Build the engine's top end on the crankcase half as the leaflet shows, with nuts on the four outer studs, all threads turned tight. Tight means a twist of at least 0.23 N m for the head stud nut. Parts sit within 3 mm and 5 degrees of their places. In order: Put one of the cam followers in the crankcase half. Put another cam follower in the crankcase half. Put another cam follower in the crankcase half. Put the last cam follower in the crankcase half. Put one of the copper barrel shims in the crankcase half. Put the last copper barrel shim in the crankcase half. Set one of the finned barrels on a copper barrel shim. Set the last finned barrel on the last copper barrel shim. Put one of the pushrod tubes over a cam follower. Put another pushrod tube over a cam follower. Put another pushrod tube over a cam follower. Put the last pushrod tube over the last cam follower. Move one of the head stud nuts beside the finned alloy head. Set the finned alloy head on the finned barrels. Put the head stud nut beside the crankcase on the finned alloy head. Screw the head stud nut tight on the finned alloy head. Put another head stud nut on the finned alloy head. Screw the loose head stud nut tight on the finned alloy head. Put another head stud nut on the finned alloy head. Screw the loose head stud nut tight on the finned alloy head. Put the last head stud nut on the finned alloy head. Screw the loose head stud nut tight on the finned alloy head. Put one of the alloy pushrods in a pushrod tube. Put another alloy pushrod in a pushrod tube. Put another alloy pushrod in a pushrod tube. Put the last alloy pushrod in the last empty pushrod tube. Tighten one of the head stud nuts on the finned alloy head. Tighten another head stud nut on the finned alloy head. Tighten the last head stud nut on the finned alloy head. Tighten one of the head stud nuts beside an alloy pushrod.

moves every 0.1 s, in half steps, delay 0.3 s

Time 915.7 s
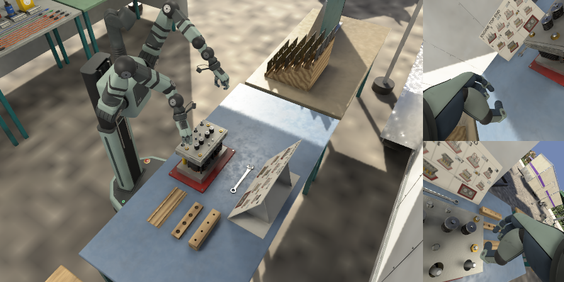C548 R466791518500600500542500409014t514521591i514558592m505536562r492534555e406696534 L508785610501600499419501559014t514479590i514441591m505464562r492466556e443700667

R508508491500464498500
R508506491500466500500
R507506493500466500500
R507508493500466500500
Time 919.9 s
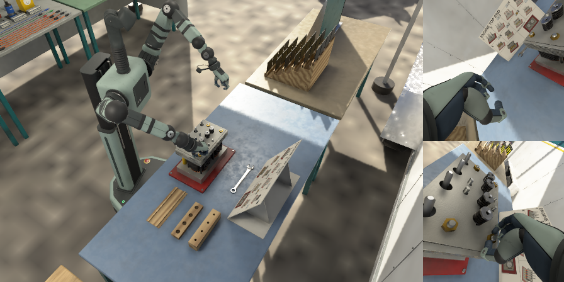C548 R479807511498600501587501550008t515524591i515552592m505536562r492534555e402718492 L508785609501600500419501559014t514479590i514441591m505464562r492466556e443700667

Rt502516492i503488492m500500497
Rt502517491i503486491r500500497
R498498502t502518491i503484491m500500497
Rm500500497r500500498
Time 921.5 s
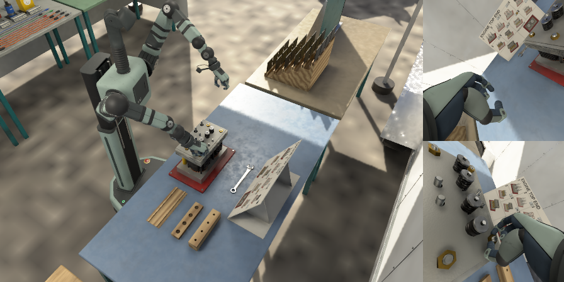C548 R479807511499600502600501494006t510525591i516550592m505537553r492535548e404712499 L508785610501600500419501559014t514479590i514441591m505464562r492466556e443701667

Rt508514494i502488493
Rt503505498i501495498
Rt499500500i499500500
Rt498499500i499501500
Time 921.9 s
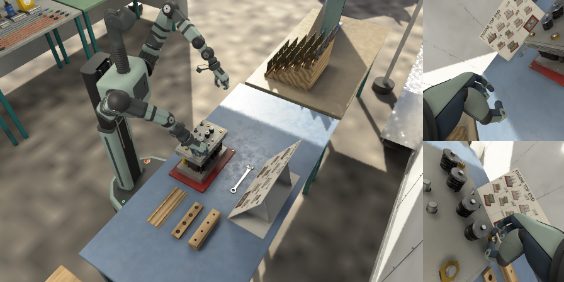C548 R479807511499600501599501486006t509525591i516550592m505538553r492536547e404711500 L508785610501600500419501559014t514479590i514441591m505464562r492466556e443701667

Rt499499500i499501500
Rt500498500i500502500
Rt500496500i499504500
Rt501493500i498509499m500499503r500499503
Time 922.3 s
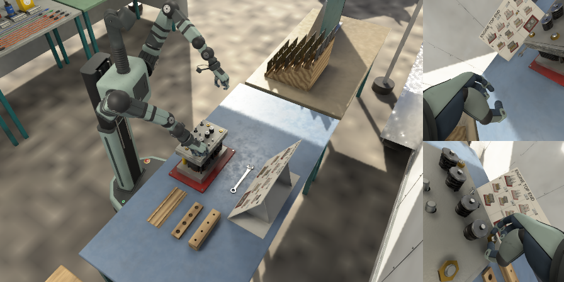C548 R479807511499600501599501486007t508524591i516551592m505538553r492536547e404711500 L508785610501600500419501559014t514479590i514441591m505464562r492466556e443701667

Rt504493500i498509499m500500505r500498505
Rt506495499i498508499m500500505r500498505
Rt506498499i499502500m500500505r500499505
Rt503502500m500499505r500500504
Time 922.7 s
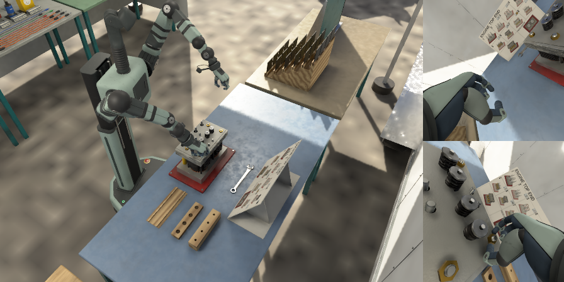C548 R479807511499600501599501486017t509518591i514558591m505537556r492535550e404711500 L508785609501600500419501559014t514479590i514441591m505464562r492466556e443701667

Rt501506499i501494499m500500503r500500502
Rt500513497i502488496m500500499r500501498
Rt501518494i503484493m500500497r500500497
R498498500500496500500t499497501i499503502m500500501r500500501
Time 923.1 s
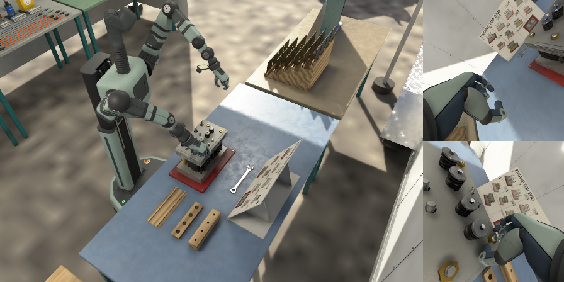C548 R479807511499600501599501486017t515518590i514560591m505536561r492534555e404711500 L508785609501600500419501559014t514479590i514441591m505464562r492466556e443700667

R500498498500474500500i499504503
R501498496500450500500r500500502
R499500496500438500500t500498501i500503501r500500501
R498498498500442498500i500499500
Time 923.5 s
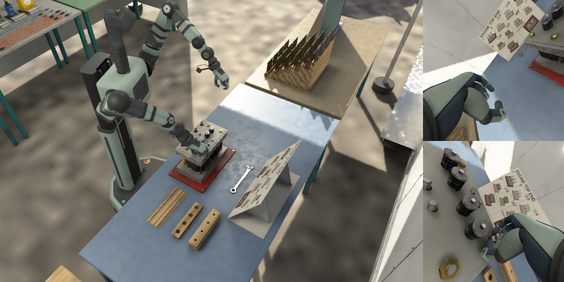C548 R479807511499600501600501495011t514522590i515555591m505536561r492534554e403712499 L508785610501600499419501559014t514479590i514441591m505464562r492466556e443700667

R498498500500464498500t501504500i501495500e497518481
Rt500505500i500495500
Rt500505500i500495500
R498498502i500495500
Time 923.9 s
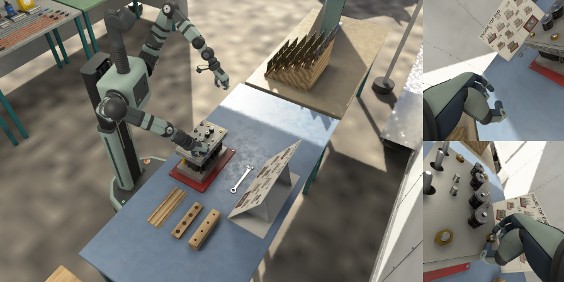C548 R480807510499600501594500533013t514520591i515555591m505537562r492534555e401716493 L508785609501600500419501559014t514479590i514441591m505464562r492466556e443700667

Rt500498499i500497500
Rt501504497i501495497m500500499r500500499
Rt501512494i502489493m500500497r500500497
Rt502517492i503486490
Ri503486491m500500497
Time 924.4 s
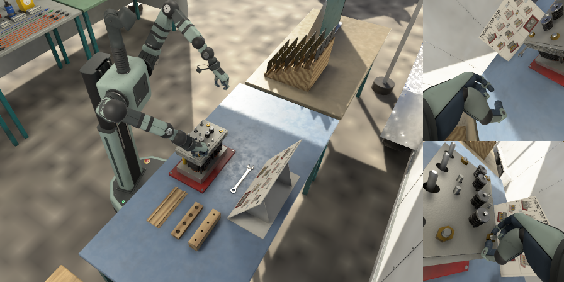C548 R480807510499600501594500534008t514523591i515551592m505537562r492534555e401717493 L508785609501600500419501559014t514479590i514441591m505464562r492466556e443700667

R498498502500502500500t502517492i504484490m500500497r500500498
R498498502500518500500r500500498
R498500502500534500500m500500497r500500498
R498500502500542500500
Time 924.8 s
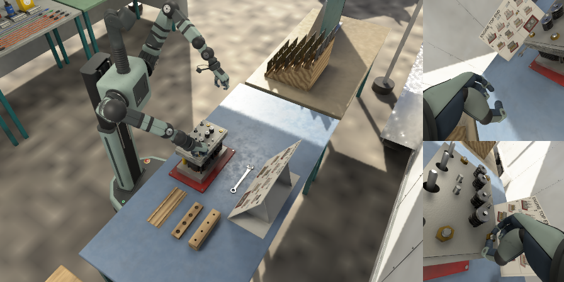C548 R480807510499600501594500533006t515525590i515550591m506537558r492534552e401716493 L508785609501600500419501559014t514479590i514441591m505464562r492466556e443700667

R498500502500544500500t504517491m500500498r500500498
R498500500500544500500m500500498
R498500500500544500500
R498500500500544500500m500501498r500501498
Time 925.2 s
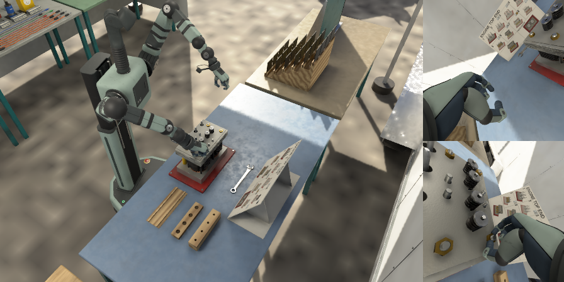C548 R480807510499600501600501508006t512525590i515550592m506537555r492534550e402714496 L508785610501600500419501559014t514479590i514441591m505464562r492466556e443700667

R498500500500540500500
R498500500500524500500
R498500500500510500500
Rt508517490r500501499
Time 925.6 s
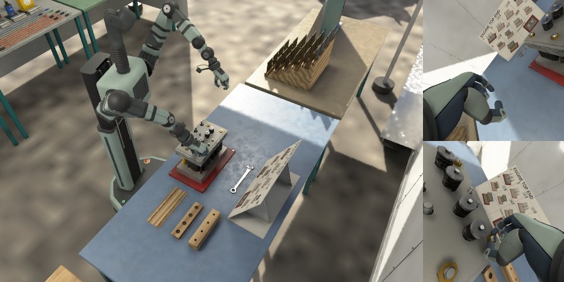C548 R480807510499600501597501476006t510525591i515550592m506537553r492534548e406710503 L508785610501600500419501559014t514479590i514441591m505464562r492466556e443700667

hold
Rt507513494i503487493r500501500
Rt502505498i501495498r500500501
Rt499500500i500501500r500499501
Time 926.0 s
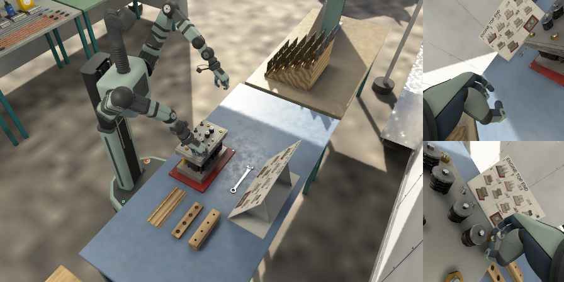C548 R479807510500600501595501468006t510525591i515550592m506538553r492535547e407710504 L508785609501600500419501559014t514479590i514441591m505464562r492466556e443700667

Rt500499500
Rt500498500i500501500
Ri500501500
Rt500496500i500504500
Rt501493501i499508500m500499503r500499502
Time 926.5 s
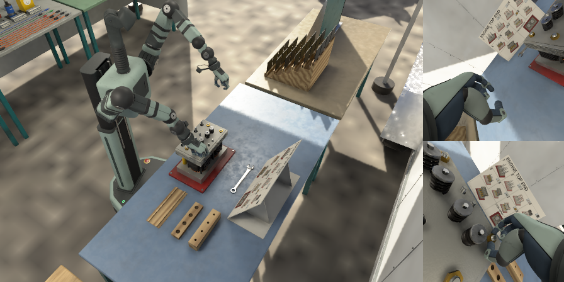C548 R479807510499600501595501468008t509524591i515552592m506538553r492535548e407710504 L508785609501600500419501559014t514479590i514441591m505464562r492466556e443700667

Rt503495500i499509500m500500505r500499505
Rt504499500m500500505
Rt503502499i499504499m500500505r500500505
Ri500499500m500500504
Ri500498500m500499504r500500503
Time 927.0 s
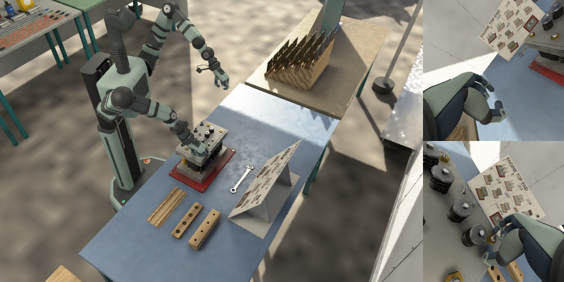C548 R480807510499600501595501468018t511518591i514559592m506537556r492534551e407710504 L508785610501600500419501559014t514479590i514441591m505464562r492466556e443700667

Rt501501500i500497500
Ri500498500
R498498500500494500500
R498498500500464502500
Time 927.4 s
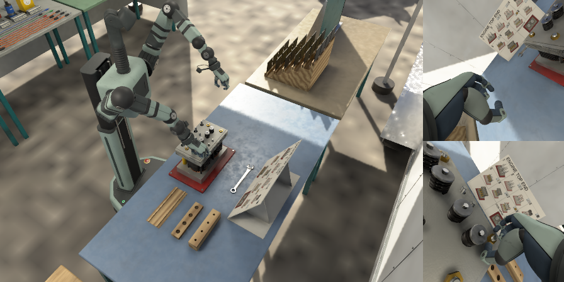C548 R480807510499600501595501468015t513520590i514560591m506537561r492534555e407710504 L508785609501600500419501559014t514479590i514441591m505464562r492466556e443700667

R498500500500430502500
R496500499500416500500
R496500497500414498500
R498500500500414498500e499534469
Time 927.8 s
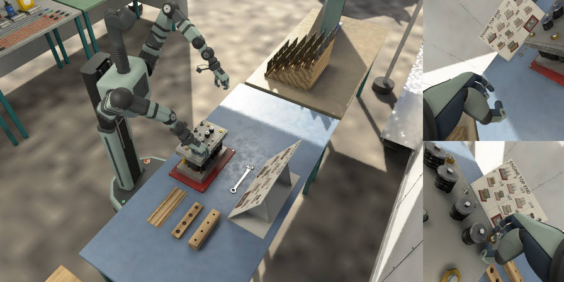C548 R480807511498600501599502487014t514521590i514558591m506536562r492534556e403712498 L508785610501600499419501559014t514479590i514441591m505464562r492466556e443700667

R500500502500416500500
R500498502500416500500
R500498502500420500500i500499500
R498500502500450500500t500504500i500495500
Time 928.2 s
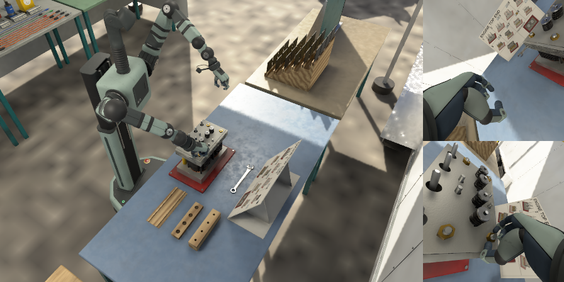C548 R480807510499600501586500551014t514521590i514558591m506536562r492534556e402719492 L508785609501600500419501559014t514479590i514441591m505464562r492466556e443701667

hold
Rt500504500i500495500
Ri500495500
Rt500502500
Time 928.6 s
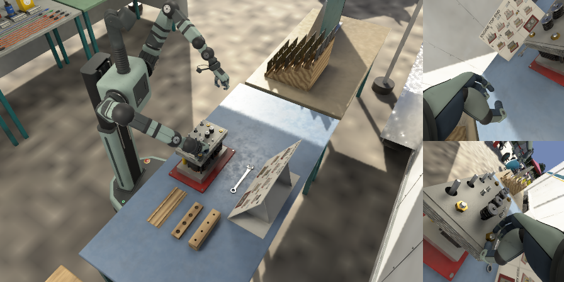C548 R480807510499600500554500584011t514522591i514555591m506536562r492534556e408722493 L508785609500600500419501559014t514479590i514441591m505464562r492466556e443700667

Rt500498500i500499500
Rt501505497i501494497m500500499r500500499
Rt501512494i502489493m500500497r500500497
Rt502516492i503485491
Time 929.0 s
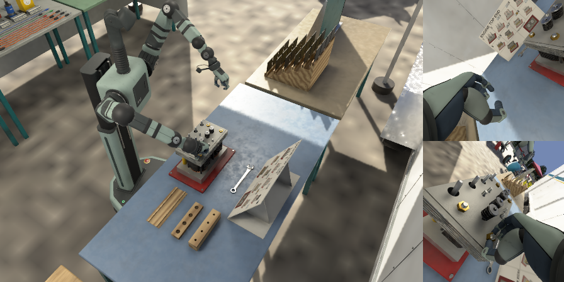C548 R480806510499600500555500584007t514524591i515551592m506536562r492534556e408722493 L508785609501600500419501559014t514479590i514441591m505464562r492466556e443700667

Rm500500497
Rt502517492i503484491m500500497r500500498
R498498502500502500500i503484490r500500498
R496498501500518500500m500500497r500500498
R496498501500534500500r500500498
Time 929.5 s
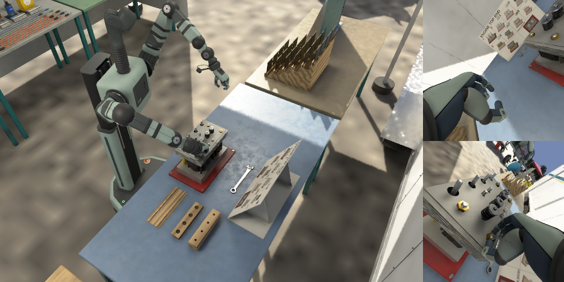C548 R480807510499600500555500584005t515526590i516551591m506536559r492534553e408722493 L508785609501600500419501559014t514479590i514441591m505464562r492466556e443700667

R498498502500542500500
R498498500500544500500t504517491m500500498r500500498
R498498500500544500500
R498500498498544500500
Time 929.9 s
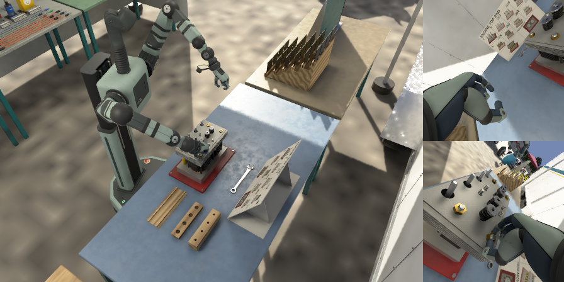C548 R480807510499600501568500573005t512526590i515551592m506536555r492534550e404720492 L508785609501600500419501559014t514479590i514441591m505464562r492466556e443700667

R498500498498544500500t508517491m500501499r500501499e490492500
R498500498500542500500
R498500498500526500500
hold
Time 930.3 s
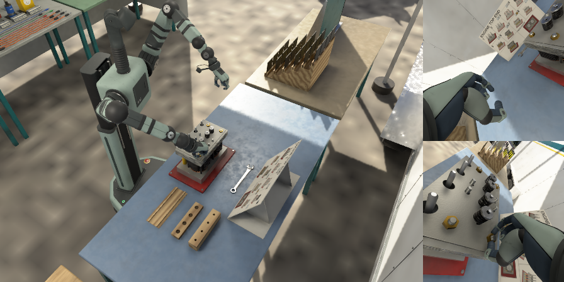C548 R479807511499600500588501547005t508526591i516551592m506536554r492534549e401717493 L508785610501600499419501559014t514479590i514441591m505464562r492466556e443700667

Rt511518490r500501499
hold
Rt508514494i502487493
Rt503505498i500495498
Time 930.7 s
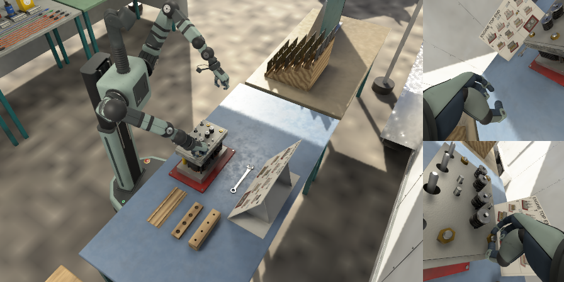C548 R479807511499600500594501533006t508525591i516551592m506537553r492535548e401716493 L508785610501600499419501559014t514479590i514441591m505464562r492466556e443700667

Rt500499500i500501500r500499501
R498500498
Rt500499500
Rt500498500i500502500
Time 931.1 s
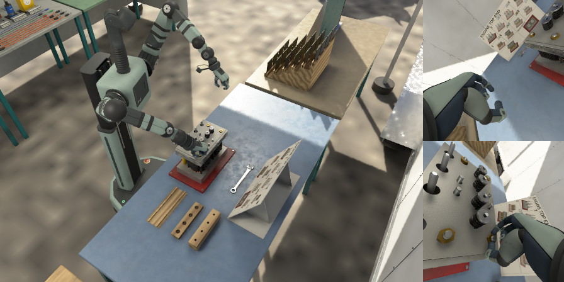C548 R480806511499600500595501533006t508525591i515551592m506537553r492536547e401716493 L508785610501600499419501559014t514479590i514441591m505464562r492466556e443700667

Rt499496500i500504500
Rt501495500i499508500m500499503r500500502
Rt504497500m500500505r500499504
Rt505499500i498506500m500500505r500499505
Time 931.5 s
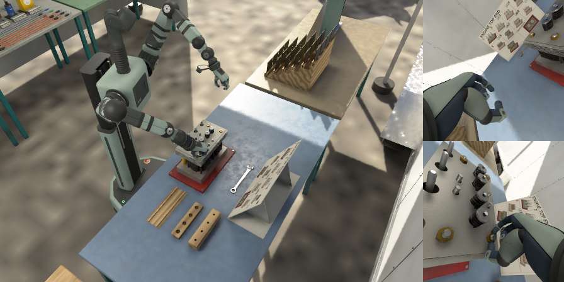C548 R480807510499600500595501532010t508523591i516553592m506537553r492535548e401716493 L508785609501600500419501559014t514479590i514441591m505464562r492466556e443700667

Rt504501500m500500505r500499505
Rt503501500i498502500m500500504
Rm500500503r500500502
Ri499500500m500500502
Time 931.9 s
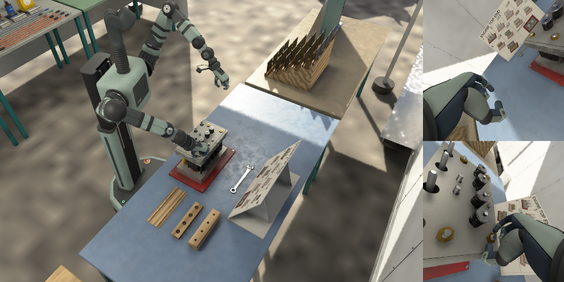C548 R480807510499600500595501532016t512520591i514560591m506537559r492534553e401716493 L508785609501600500419501559014t514479590i514441591m505464562r492466556e443700667

hold
R498498500500496500500i499499500
R498500502502470500500
R500500502502442498500i500498500
R500500500500430498500i500498500
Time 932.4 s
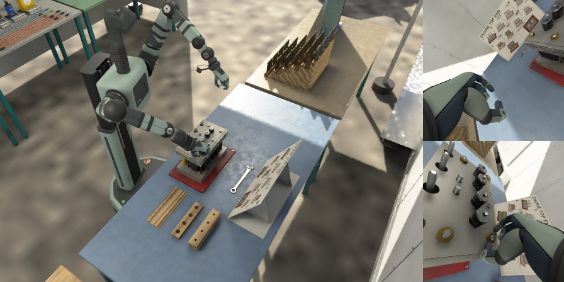C548 R480807510499600500594501533015t514521591i514561591m506537562r492534555e401717493 L508785609501600500419501559014t514479590i514441591m505464562r492466556e443700667

R498500502500432500500
R498498502500458500500t501504500i501496501
Ri501495501
hold
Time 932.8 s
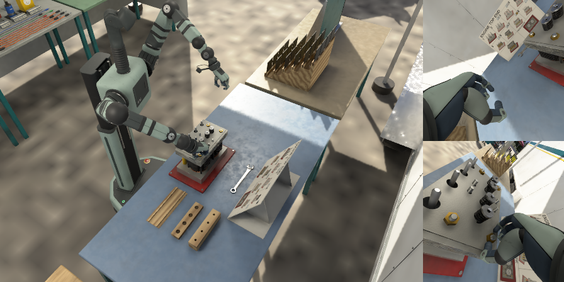C548 R480807510499600501572500569014t514521591i514559591m506537562r492534555e405720492 L508785609501600500419501559014t514479590i514441591m505464562r492466556e443700667

Rt500499500i500495500
R498500502500500500500t500497500i500495500
Ri501495500
Rt500503498i500497498
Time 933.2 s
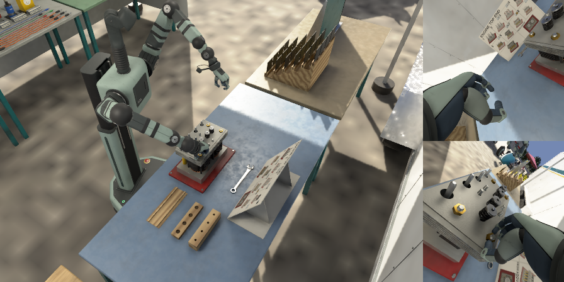C548 R480806510499600501563500577009t514524591i515554592m506537562r492534555e406721492 L508785609501600500419501559014t514479590i514441591m505464562r492466556e443700667

Rt501511496i502492495m500500498r500500498
Rt502517493i503487491m500500497
Rt502516493i503486491r500500497
Rt502517492i503484490m500500497
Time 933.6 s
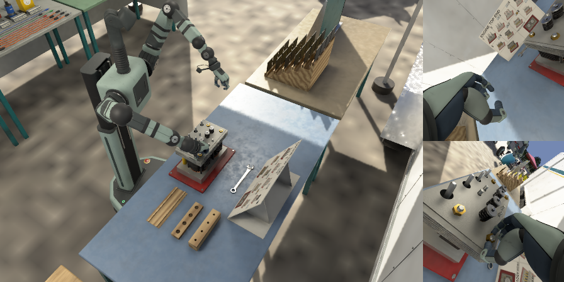C548 R480807511499600501563500577008t514523590i515550591m506537562r492534555e406721492 L508785610500600500419501559014t514479590i514441591m505464562r492466556e443700667

R498498502500504500500r500500498
R498498502500518500500m500500497r500500498
R498500502500534500500r500500498
R498500502500542500500
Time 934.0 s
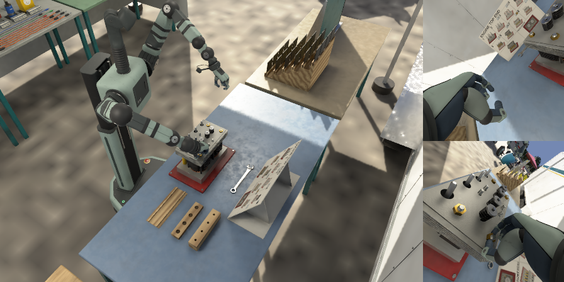C548 R480807510499600501564500577006t515525590i516550591m506537558r492534552e406721492 L508785609501600500419501559014t514479590i514441591m505464562r492466556e443700667

R498498502500542500500t503517491m500500498r500500498
R498498500500542500500
R498500500500544500500
R500500500500544500500t507517491m500501498r500501499
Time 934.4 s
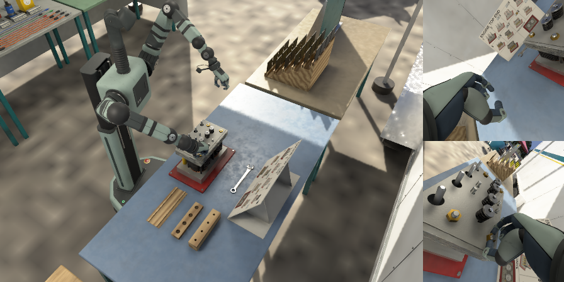C548 R480807511499600501581500558005t512525590i517550592m506537556r492534550e402718492 L507785609501600500419501559014t514479590i514441591m505464562r492466556e443700667

R500500500500540500500
R500500498498526500500
Rt512517490r500501499
hold
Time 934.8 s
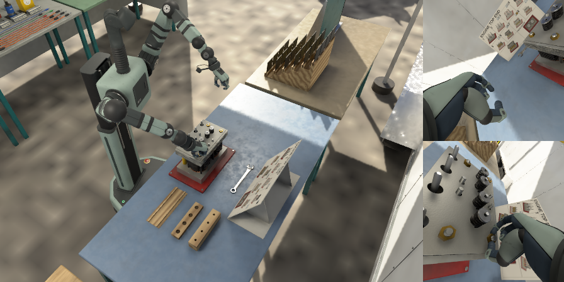C548 R479806511499600501596501529005t507526591i517550592m506537554r492534548e401716494 L507785610501600499419501559014t514479590i514441591m505464562r492466556e443700667

hold
Rt509516492i501485490r500501499
Rt506507497i500493496r500501500
Rt499500500i500499500r500500501
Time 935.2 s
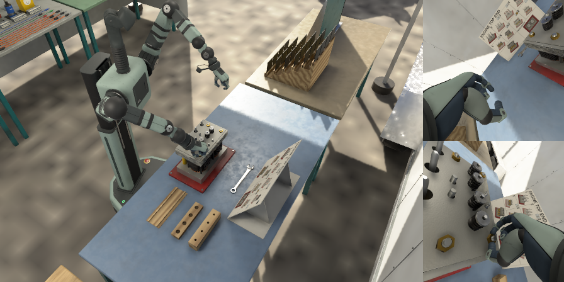C548 R479806511499600501597501522006t507526591i517550592m506538553r492535547e401715494 L508785610501600500419501559014t514479590i514441591m505464562r492466556e443700666

Rt500499500i500501500r500499501
Rt500499500
Rt500498500i500502500
Rt500497500i500503500
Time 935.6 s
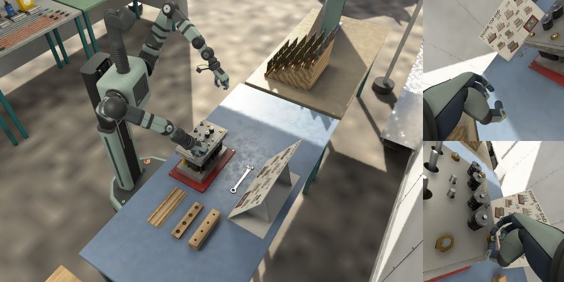C548 R480807511499600501598501522006t507525591i517550592m506538553r492536548e401715494 L508785610501600500419501559014t514479590i514441591m505464562r492466556e443700667

Rt501494500i500508500m500500501r500500501
Rt504494500i499509500m500499505r500499504
Rt505498500i498508500m500498506r500499505
Rt505501500i496505500m500499506r500499505
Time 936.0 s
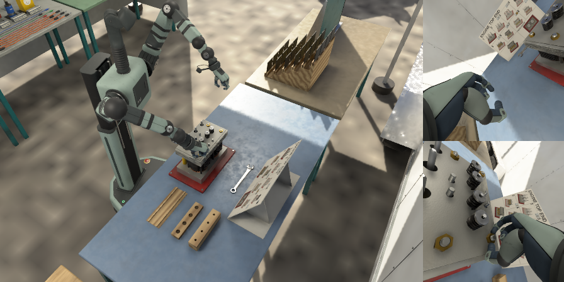C548 R480807510499600501598501522011t507522591i517554592m506538553r492535548e401715494 L508785609501600500419501559014t514479590i514441591m505464562r492466556e443700667

Rm500500505r500500504
Rt502501500
Ri498500500
Ri499499500
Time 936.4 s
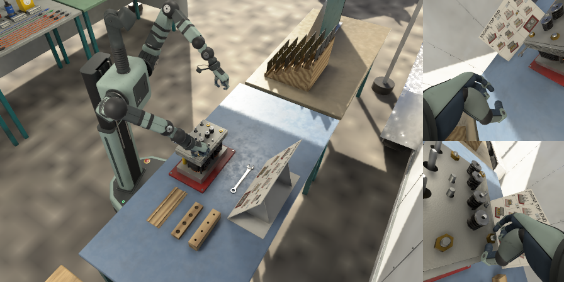C548 R480807510499600501598501522016t512520591i514561591m506536560r492534554e401715494 L508785609501600500419501559014t514479590i514441591m505464562r492466556e443700667

Ri499498500
R498484502
R498460502i499498500e484490501
R500442500500498500500i500498500e477484504
R500434500500496500500e478478511
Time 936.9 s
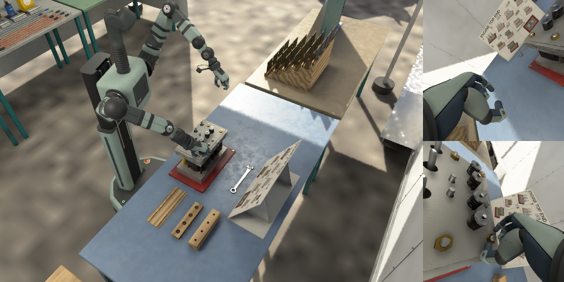C548 R480806510499600501598501522016t513520591i514560592m506537562r492534555e400714495 L508785609501600500419501559014t514479590i514441591m505464562r492466556e443700667

R504442525500490500500t501500500e491478519
R509458556500482500500e510482524
R515480580500478500500
R519500592500478500500
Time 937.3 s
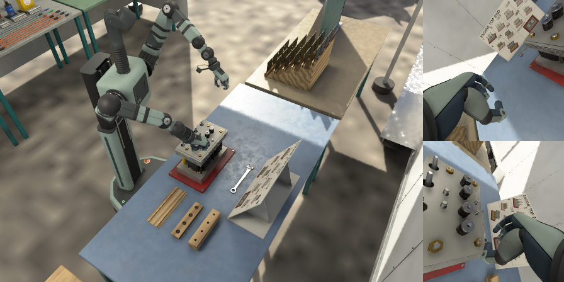C548 R480793512499600501597501526014t514520591i514558592m506537562r492534555e396710497 L507785609501600500419501559014t514479590i514441591m505464562r492466556e443700667

R518510598502480500500
R516510598502480500500
R516510598500480500500
R516510598500480498500
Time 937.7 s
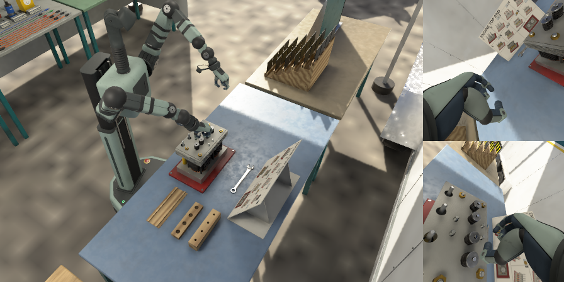C548 R484792531499600501591501541014t514520591i514558592m506537562r492534555e403708504 L508785610501600500419501559014t514479590i514441591m505464562r492466556e443700667

R513518593500480498500
R512528583500478500500
R509536556502482500500
R502538527502488500500
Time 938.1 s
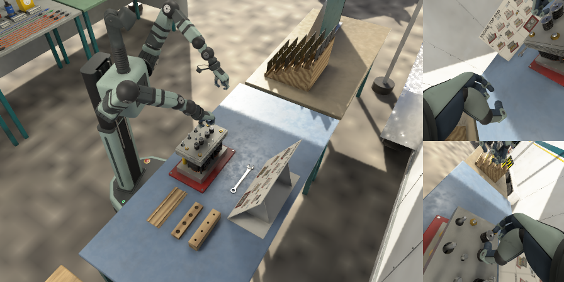C548 R488795553499600500584501555014t514520591i514558592m506537562r492534555e414708513 L508785610501600500419501559014t514479590i514441591m505464562r492466556e443700667

R499526508500492498500
R496510499
hold
hold
